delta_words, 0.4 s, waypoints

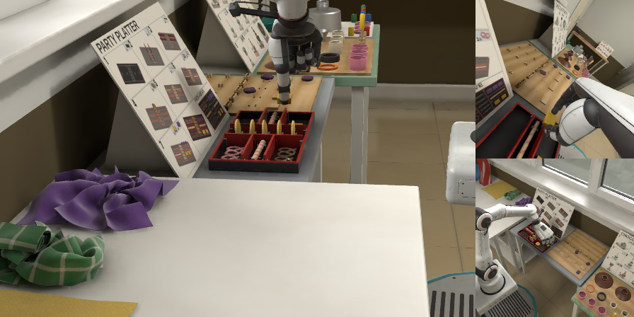R 87 465 1638, -1 100 2, 12 -1 99, 16, tips 21 40 177, 21 91 179, 9 63 94, -14 59 84, -31 58 76. Base. Camera 1266, -1 35 94, 100 4 0

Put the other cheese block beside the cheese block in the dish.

R right 24 down 12 near 41 tipnear 1 cw 3 tipright 1 close 15t501506499i501494499m500499501r500500500l501500500 B500500500
